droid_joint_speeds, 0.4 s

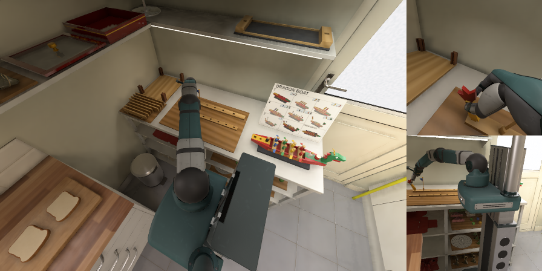R joints 61 82 34 21 38, 490 -706 921, 43 0 -90, -1 -100 0, 4, tips 15 32 124, 16 58 126, 6 44 64. Torso joints 730. Base. Head -65 55. Camera -29 107 1671, 24 -52 -82, -91 -42 0

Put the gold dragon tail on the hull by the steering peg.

[-0.01, -0.68, 1.11, -0.43, 0.01, 1.00, 0.000, 0.000, 0.000, 0.000, 0.000, 0.000, 0.000, 0.000, 0.000, 0.000, 0.000, 0.000, 0.000, 0.00, 0.00]
